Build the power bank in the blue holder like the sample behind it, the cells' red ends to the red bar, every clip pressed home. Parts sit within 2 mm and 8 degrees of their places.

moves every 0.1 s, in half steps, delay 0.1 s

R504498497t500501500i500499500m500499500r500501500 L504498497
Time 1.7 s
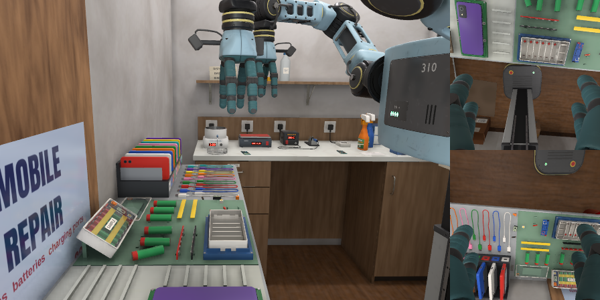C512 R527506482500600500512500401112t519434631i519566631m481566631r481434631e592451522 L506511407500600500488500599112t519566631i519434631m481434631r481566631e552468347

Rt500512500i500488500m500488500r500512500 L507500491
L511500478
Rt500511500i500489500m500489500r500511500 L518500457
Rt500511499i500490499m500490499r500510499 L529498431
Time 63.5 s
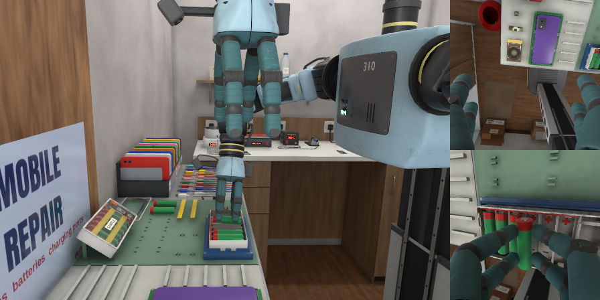C512 R502575423494594466495534594012t519486630i519514631m481514631r481486631e522512516 L505511343500600500488500599112t519566631i519434631m481434631r481566631e561478295

R502514502
R502514502500498502500
R504510501
hold
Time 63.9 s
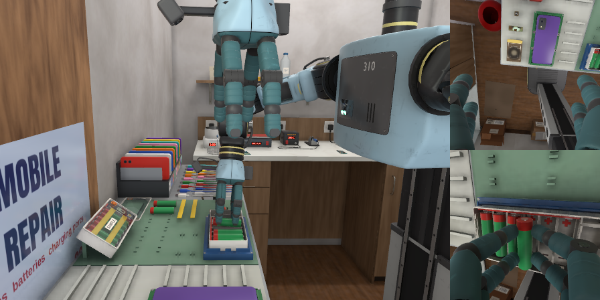C512 R502577423493594466494533594012t519486630i519514631m481514631r481486631e522513516 L505511343500600500488500599112t519566631i519434631m481434631r481566631e561478295

R504502501499500496500
R502502502499500492500
R500504502501502490500
R498504500501502490500
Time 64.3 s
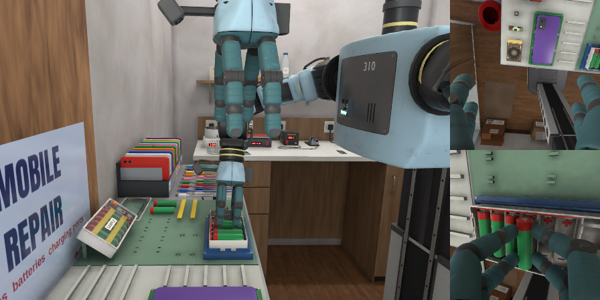C512 R503578423495594466494534594012t519486630i519514631m481514631r481486631e522514516 L505511343500600500488500599112t519566631i519434631m481434631r481566631e561478295

R500504500501500492500
Rt500507497i500489495m500488495r500512495
Rt500502500i500496499m500496499r500504499
Rt500499500i500501500m500501500r500499500
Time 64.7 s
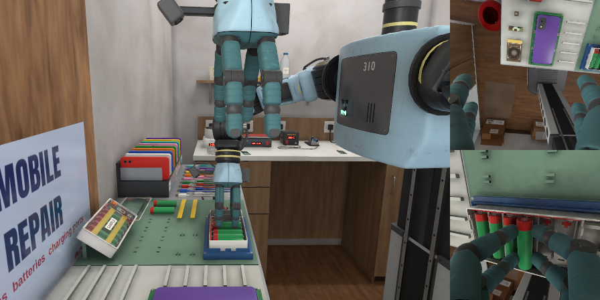C512 R502578423500594466496534594012t519486630i519514631m481514631r481486631e522514515 L505511343500600500488500599112t519566631i519434631m481434631r481566631e561478295

Rt500497500i500503500m500503500r500497500
hold
hold
Rm500502500
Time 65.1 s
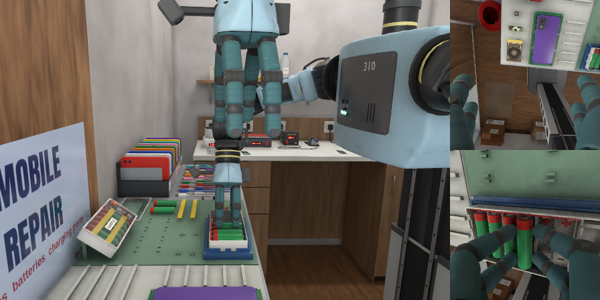C512 R502578423500594466496534594017t519483631i519517631m481516631r481483631e522514515 L505511343500600500488500599112t519566631i519434631m481434631r481566631e561478295

Rt500499500i500501500r500499500
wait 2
Ri500501500r500499500
Rt500504500i500496500m500495500r500504500
R502496500506500501500
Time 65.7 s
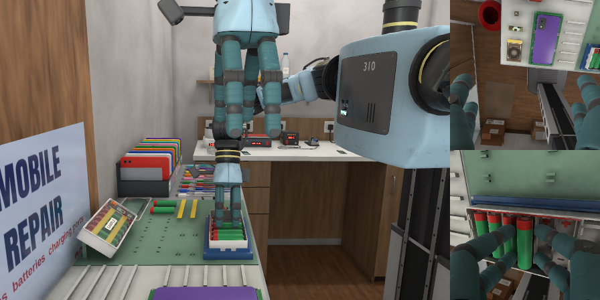C512 R502578423500594466496534594019t519482631i519518631m481518631r481482631e522514515 L505511343500600500488500599112t519566631i519434631m481434631r481566631e561478295

R502494498514500500500i500496500m500495500r500504500
R501490496526500500500t500499500i500496500m500495500r500499500
R501486494536502499500t500501500i500497499m500496499r500503499
R501484494542502500500t500505498i500492497m500491496r500509497
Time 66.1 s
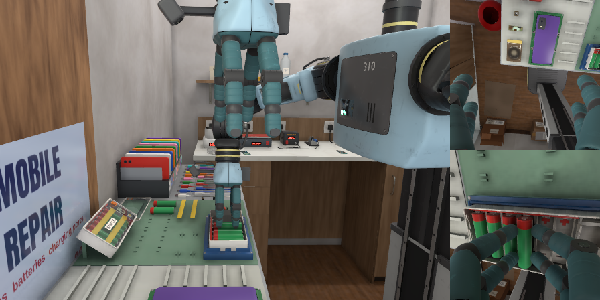C512 R502578423500597475496525597013t519485631i519514631m481514632r481484631e519513512 L505510343500600500488500599112t519566631i519434631m481434631r481566631e561478295

R501484494540500498500
R501488494534500499500t500505499i500494498r500507498
R501492496524500501500t500503499i500496498m500496498r500505498
R502502500t500498502i500503503m500504503r500497503
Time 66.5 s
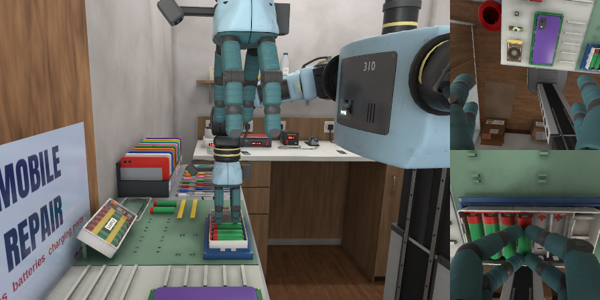C512 R502576422501600498497502600000t519491629i519507628m481507628r481492629e511511499 L505511342500600500488500599112t519566631i519434631m481434631r481566631e561478295

R502512502t500501502i500501503m500501503r500500503
R503518504t500501502r500500502
R502520502t500504501i500497501m500497501r500504501
R502522502t500501499i500497499m500498499r500503499
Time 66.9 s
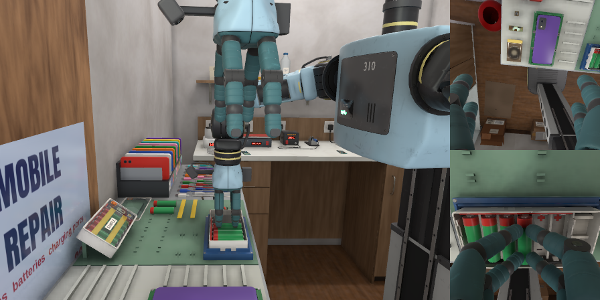C512 R502577422500600501497499600001t519491631i519508631m481508631r481491631e511511497 L505510342500600500488500599112t519566631i519434631m481434631r481566631e561478295

R500524502t500504497i500493496m500493496r500508496
hold
Rm500493497
Rt500503499
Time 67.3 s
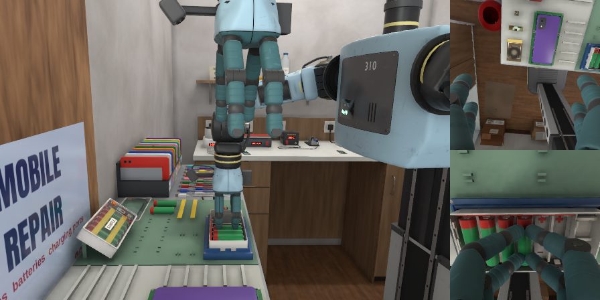C512 R502579422500600501497499600000t519492630i519508630m481508630r481492630e511512497 L505510342500600500488500599112t519566631i519434631m481434631r481566631e560478295

hold
Ri500493498
Ri500494498m500495498r500506498
R503502504t500501500i500498499m500498499r500503499
R501488504t500499500i500501500m500501500r500499500
R480476519t500497500i500503500m500503500r500497500
R455466541t500495500i500505500m500505500r500495500
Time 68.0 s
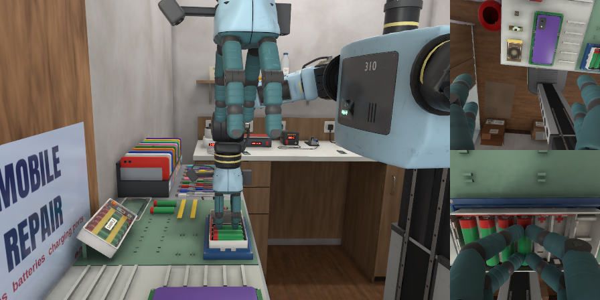C512 R502578422500600501497499600000t519491630i519508630m481508630r481491630e511512497 L505511342500600500488500599112t519566631i519434631m481434631r481566631e560478295

R426470565t500490501i500511501m500511501r500489501
R408482581t500490501i500510501m500511501r500490501
R396494591i500508501r500492501
R388498594i500505500
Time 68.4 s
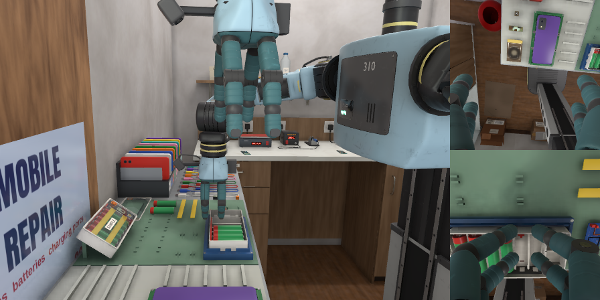C512 R492574431500600500497500600018t519482631i519517631m481517631r481483631e513509504 L505510342500600500488500599112t519566631i519434631m481434631r481566631e561478295

R386498595t500498500m500502500
R388498594
R394498592m500501500
R401500586
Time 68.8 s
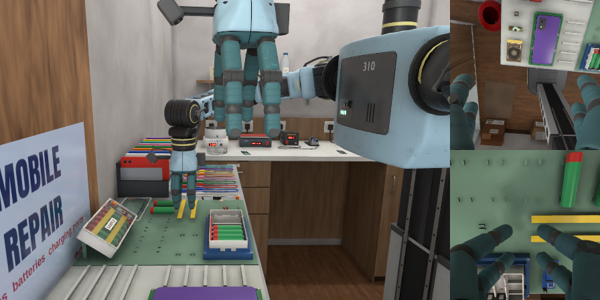C512 R473574446501600500497500600026t519479631i519521631m481521631r481479631e516507509 L505511343500600500488500599112t519566631i519434631m481434631r481566631e561478295

R424510565
R451520541
R478520519500500502500
R493512507
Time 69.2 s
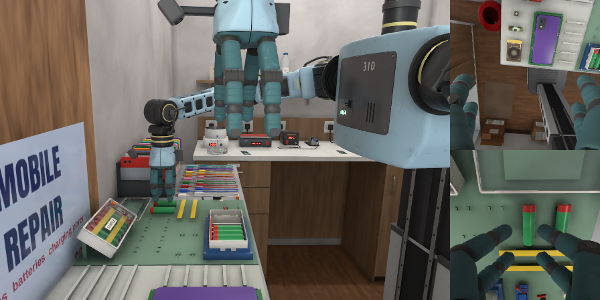C512 R459575458501600500497500600027t519478631i519522631m481522631r481479631e516507509 L505510343500600500488500599112t519566631i519434631m481434631r481566631e561478295

hold
hold
hold
hold
R502506500
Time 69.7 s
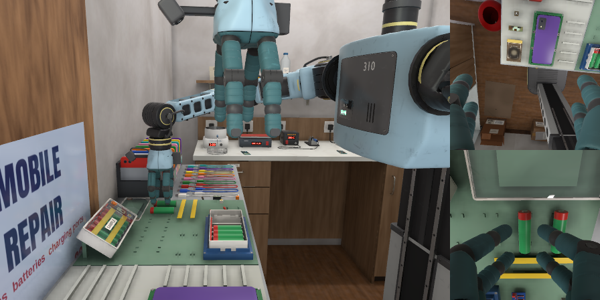C512 R458577459500600500497500600027t519478631i519522631m481522631r481479631e516508509 L505510343500600500488500599112t519566631i519434631m481434631r481566631e561478295

R502516500
R502528502
R502536502
R502534500e497510490
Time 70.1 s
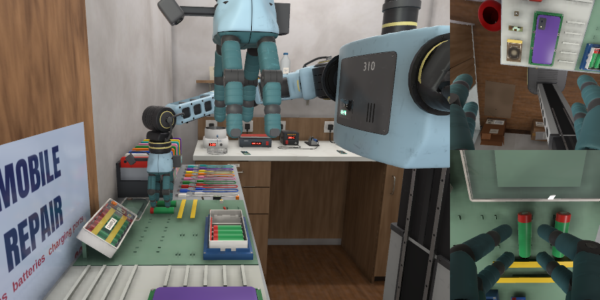C512 R458580459500600500497500600027t519478631i519522631m481522631r481479631e515509508 L505511343500600500488500599112t519566631i519434631m481434631r481566631e561478295

R502526500e497504492
R502516500
hold
hold
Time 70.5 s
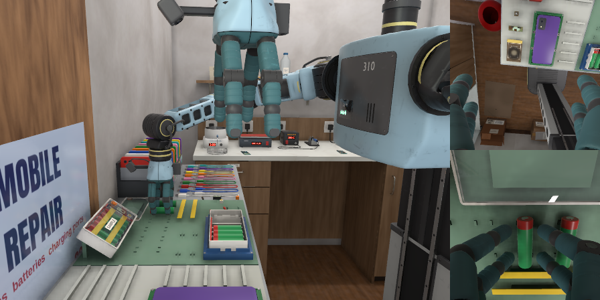C512 R458584459500600500497500600027t519478631i519522631m481522631r481479631e515510507 L505511343500600500488500599112t519566631i519434631m481434631r481566631e561478295

hold
Rt500505500i500496500m500495500r500506499
hold
R502498502500502500500
Rt500505500i500496500m500495500r500505500
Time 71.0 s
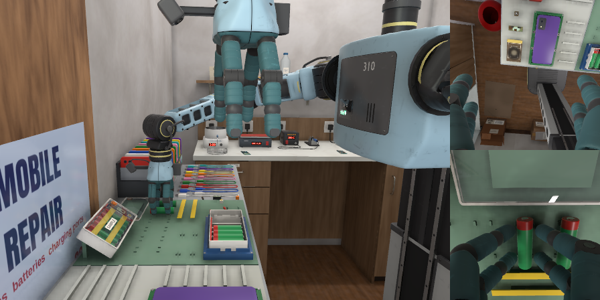C512 R458584459500600500497500600020t519482631i519519631m481518631r481483631e515510507 L505511343500600500488500599112t519566631i519434631m481434631r481566631e561478295

Rt500505500i500496500m500495500r500504500
Ri500496500r500504500
Rt500499500i500499500m500501500r500499500
Rt500504498i500495498m500493497r500506497
Rt500508497i500489496m500487495r500512495
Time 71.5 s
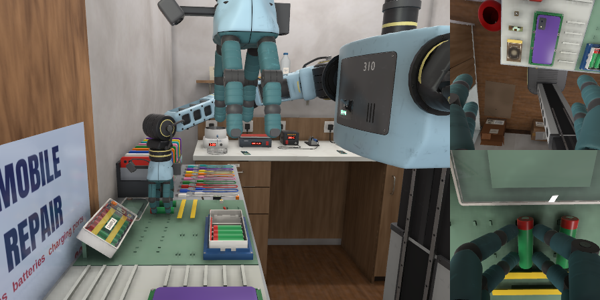C512 R458584459500600500498500600015t519485631i519516631m481516632r481485631e515510507 L505511343500600500488500599112t519566631i519434631m481434631r481566631e561478295

Rt500511496i500485494m500482493r500517493
Rt500510496i500485494
Rm500484493
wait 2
R502486500
R504470499
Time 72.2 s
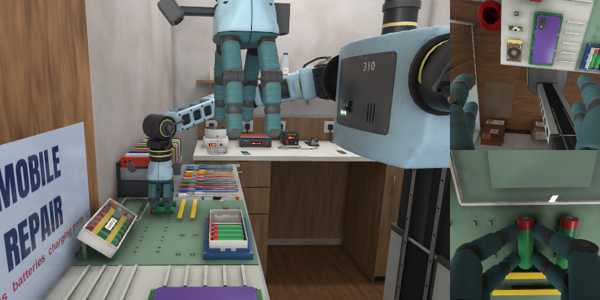C512 R458584459500600500498500600011t519487630i519514630m481514631r481487630e515510507 L505511343500600500488500599112t519566631i519434631m481434631r481566631e561478295

R517444490504500501500
R539430478508500503500
R571438458519500505500
R597458442525500507500
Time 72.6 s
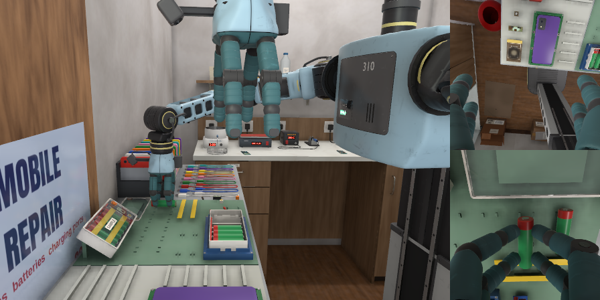C512 R460577458500600502498498600011t519487630i519514630m481514631r481487630e515507509 L505511343500600500488500599112t519566631i519434631m481434631r481566631e561478295

R616480431531500506500
R623492426533500505500
R627496424533502505500
R625498426533502507500
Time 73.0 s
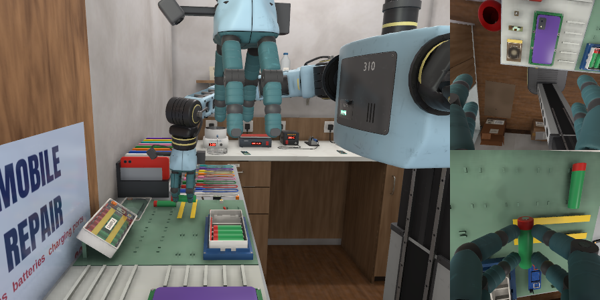C512 R477572448496598517498482598011t519487630i519514630m481514631r481487630e513505506 L505510343500600500488500599112t519566631i519434631m481434631r481566631e561478295

R621500429533502505500e464504404
R608504436529500506500e467490396
R580512454523500503500e476488416
R551520473
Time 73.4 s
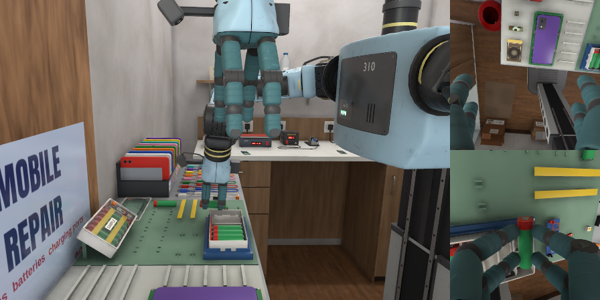C512 R496572436492593535500465594011t519487630i519514630m481514631r481487630e508505491 L505511342500600500488500599112t519566631i519434631m481434631r481566631e560479295

R525518488506500501500
hold
R504504501500500500500
hold
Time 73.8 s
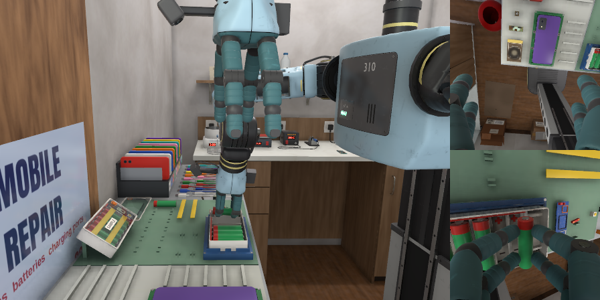C512 R502574432491591541500459591011t519487630i519514630m481514631r481487630e506505484 L505511342500600500488500599112t519566631i519434631m481434631r481566631e560479295

hold
R502498502
R502500502
R502506502
R502512500
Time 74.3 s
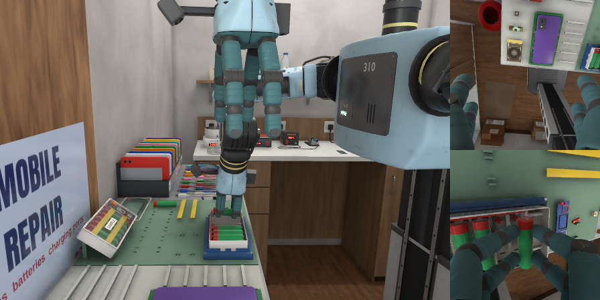C512 R502575432491591541500459591011t519487630i519514630m481514631r481487630e506505484 L505511342500600500488500599112t519566631i519434631m481434631r481566631e561479295

R502514498498500500500
R504512497
hold
R504504501500500498500
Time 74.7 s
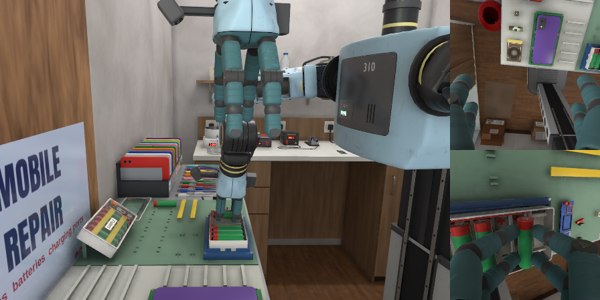C512 R502577432491591540500459591011t519487630i519514630m481514631r481487630e506506483 L505511342500600500488500599112t519566631i519434631m481434631r481566631e561479295

R502502502499500494500
R500504502501500492500
R498504502501500490500
R500504502501500490500
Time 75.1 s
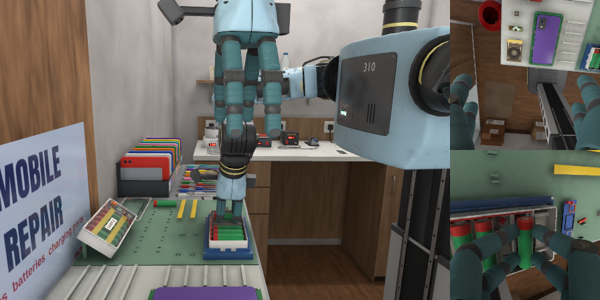C512 R502578432494591540499460591011t519487630i519514630m481514631r481487630e506507483 L505511342500600500488500599112t519566631i519434631m481434631r481566631e561479295

R500502502
Rt500504498i500492497m500492497r500508497
Rt500499500i500499500m500500499r500501500
Rt500498500i500502500m500502500r500498500
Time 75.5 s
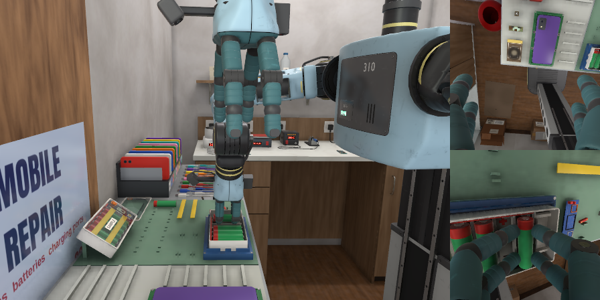C512 R502578432498591541498459591011t519487630i519515630m481514631r481487631e506507483 L505511342500600500488500599112t519566631i519434631m481434631r481566631e561479295

Rt500497500i500504500m500503500r500497500
Rt500498500i500503500
Rt500498500i500501500r500497500
Rt500498500
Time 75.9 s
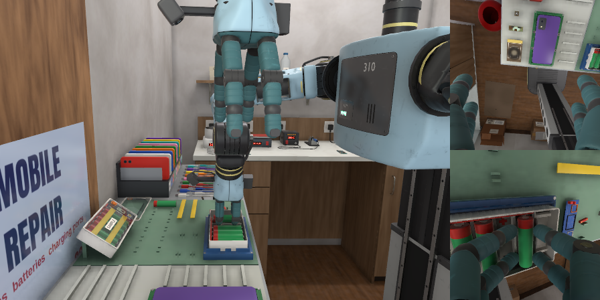C512 R502578432498591541498459591018t519484630i519518631m481517631r481484631e506507483 L505511342500600500488500599112t519566631i519434631m481434631r481566631e561479295

Ri500501500m500501500r500498500
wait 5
R503500504
hold
hold
hold
R500496502494500499500t500504500i500496500m500495500r500505500
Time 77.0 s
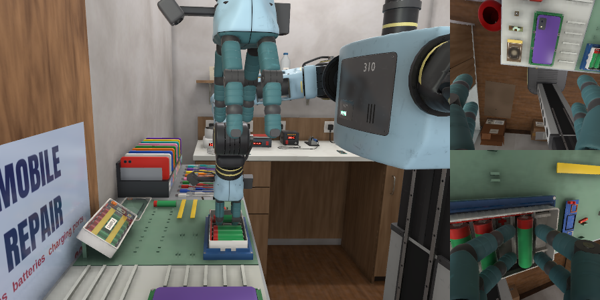C512 R502578432498591541498459591020t519482630i519519631m481518631r481482631e506507483 L505511342500600500488500599112t519566631i519434631m481434631r481566631e561479295

R501492504486500500500
R501488504477500497500i500496500
R501484506471502498500t500504500i500496500m500495500r500505500
R501486506473502496500i500496500m500495500r500505500
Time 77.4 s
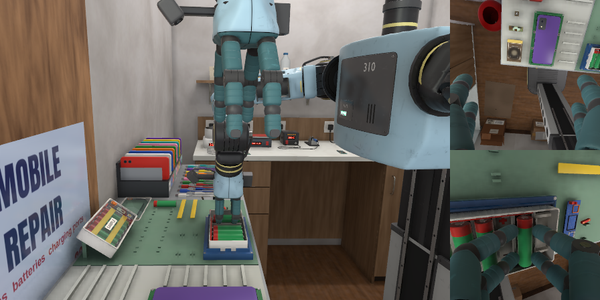C512 R502577432498594535497465594013t519486630i519515631m481514631r481486631e507507487 L505511342500600500488500599112t519566631i519434631m481434631r481566631e561479295

R501488506477502497500t500504500i500496500m500495500
R501498504486500498500t500504500i500496500m500495500r500505500
R500508502492500499500i500496500m500495500r500505500
R502516502t500504500i500496500m500495500r500505500
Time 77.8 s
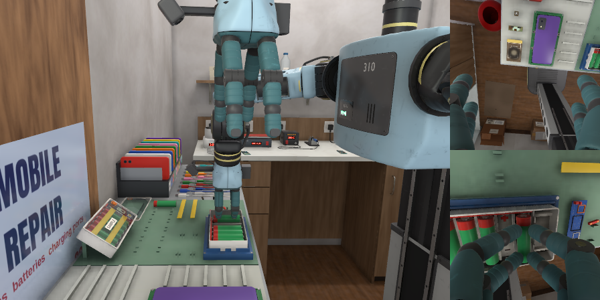C512 R502576432500598521498479598004t519491631i519510631m481508631r481492631e509506495 L505511343500600500488500599112t519566631i519434631m481434631r481566631e561479295

R502520502t500504500i500496500
R502522502t500499500i500499500m500498499r500502499
R502524502t500502499i500493497m500491496r500508497
Rt500503498i500492496m500490495r500508496
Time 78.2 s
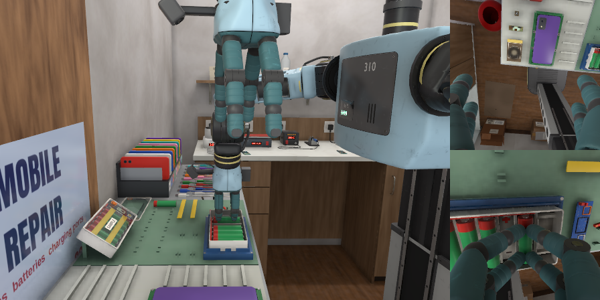C512 R502578432500598520498480598000t519492631i519509631m481508632r481494631e509507495 L505511342500600500488500599112t519566631i519434631m481434631r481566631e560479295

R503516504m500490496
hold
hold
R503506504
R503494504
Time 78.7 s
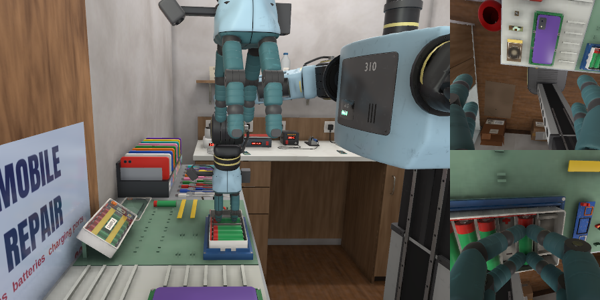C512 R502578432500598521498479598000t519494630i519508630m481508631r481494631e509508495 L505511342500600500488500599112t519566631i519434631m481434631r481566631e560479295

R503472504
R502450502
R502444502t500503499r500508496
R502452502i500493497m500490496r500510496
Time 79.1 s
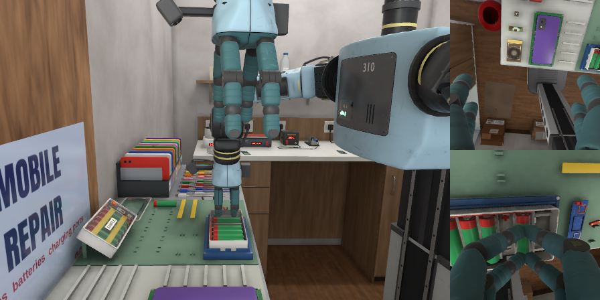C512 R502574432500598520497480598000t519494630i519506630m481506631r481494631e509506496 L505511342500600500488500599112t519566631i519434631m481434631r481566631e560479295

R502472502t500504498i500492496m500489495r500511495
Rt500505498i500490496m500488494r500512494
Rt500506497i500489495m500486493r500513493
Rt500507497i500488495m500485493r500515493
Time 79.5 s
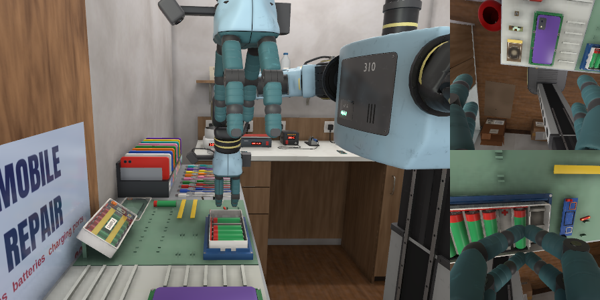C512 R502569432500598520498480598000t519494630i519506630m481506631r481494631e509503497 L505511342500600500488500599112t519566631i519434631m481434631r481566631e561479295

Rt500501500i500497499m500494498r500506498
Rt500499500i500499499m500497498r500503498
Rt500496501i500502500m500500499r500500499
Rt500485504i500517505m500515504r500485504
Rt500468506i500532507m500535506r500466506
Rt500452502i500546503m500547503r500456503
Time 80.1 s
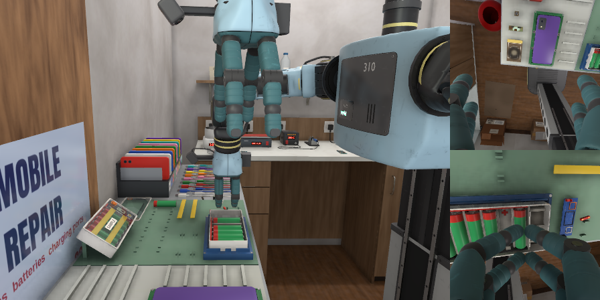C512 R502569432500598520498480598013t519484633i519514633m481513633r481488633e509503497 L505511342500600500488500599112t519566631i519434631m481434631r481566631e561479295

Rt500461498i500545497m500546497r500453497
Rt500474496i500533495m500533494r500467495
Rt500486496r500480495
Rt500493498m500508497
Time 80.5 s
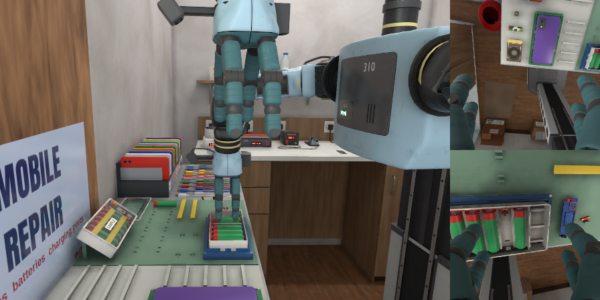C512 R502569432500598520498480598105t519439633i519561633m481561633r481439633e509503497 L505511342500600500488500599112t519566631i519434631m481434631r481566631e561479295

hold
R501500504t500511500i500490499m500489500r500511500
R497500506i500489499m500488500r500512500
R491502511498500500500t500511500m500489500r500512500
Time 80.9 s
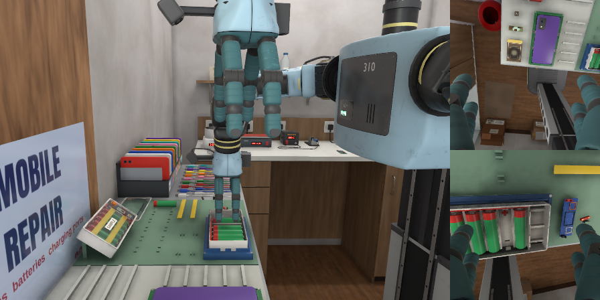C512 R502569433500598520498480598104t519440632i519561632m481561632r481439632e509503497 L505511342500600500488500599112t519566631i519434631m481434631r481566631e561479295

R488502514t500510499i500490499m500490499r500510499
R481504521t500510499i500489499m500489499r500511499
R475506526496500501500t500511494i500488495m500489495r500511494
R466508533494500501500t500513486i500487488m500488488r500513487
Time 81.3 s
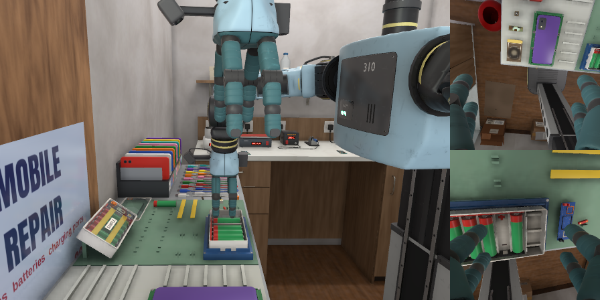C512 R500569434500598520498480598081t519452631i519550631m481549631r481451631e510503498 L505511342500600500488500599112t519566631i519434631m481434631r481566631e561479295

R459508540494500501500t500516483i500483483m500483483r500517483
R454510545494500501500t500513486i500485485m500485485r500514485
R452510547494500501500t500510490i500489488m500489488r500510489
R450512547492500501500t500508495i500491493m500492493r500508493
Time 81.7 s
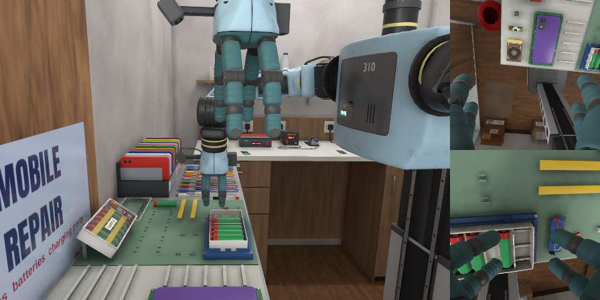C512 R493571440500599517497483599045t518470615i519531617m481531617r481469616e512504504 L505511342500600500488500599112t519566631i519434631m481434631r481566631e561479295

R450510549492500501500t499500500i500499499m500499499r500501499
R450512547492500501500t500501499i500496498m500496498r500504498
R450510547494500501500t500502499i500498499m500498499
R450512547494500501500t501502498i500498498m500499498r500502498
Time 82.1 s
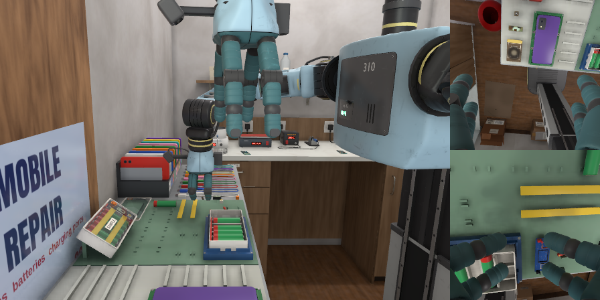C512 R485573448500599512497488599034t518475611i519525611m481526611r481475611e516504510 L505511343500600500488500599112t519566631i519434631m481434631r481566631e561479295

R450510549494500501500t500502499i500498499m500499499r500502499
R450512547492500501500t500502499i500497498m500496498r500503498
R450510547492500501500t500504498i500494497m500493497r500506497
R450512547492500501500t500501500i500499500m500498500r500501500
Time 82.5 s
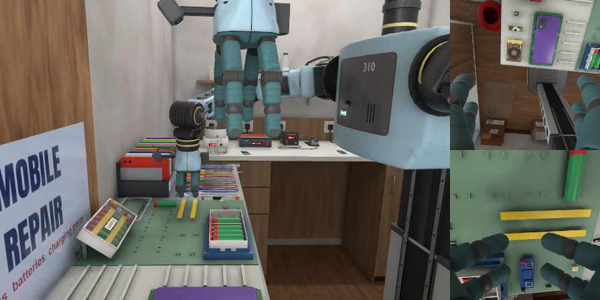C512 R476575456500600509498492600028t518478609i519522609m481523609r481478609e518504513 L505511343500600500488500599112t519566631i519434631m481434631r481566631e561479295

R450510547494500501500t500499501r500499501
R450510547494500501500m500502501
R450510545494500501500
R453510543494500501500
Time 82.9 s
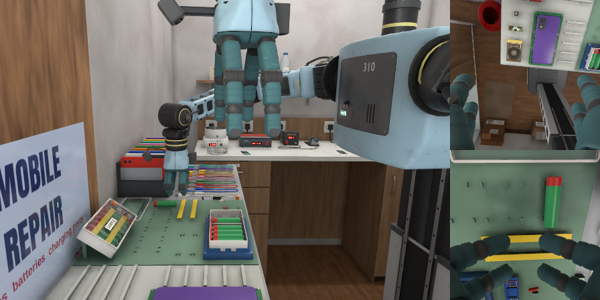C512 R468577463501600504497496600026t518479609i519521609m481521609r481479609e519505515 L505511343500600500488500599112t519566631i519434631m481434631r481566631e561479295

R459512540494500501500
R468514533
R477518523496500503500
R486518514
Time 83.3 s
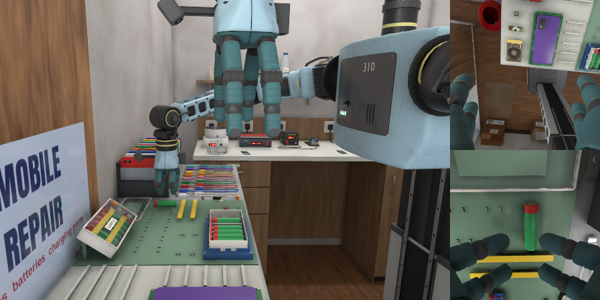C512 R460579470501600501498499600026t518478609i519521609m481521609r481479609e519506515 L505511343500600500488500599112t519566631i519434631m481434631r481566631e561479295

R495514507
R500510502
hold
hold
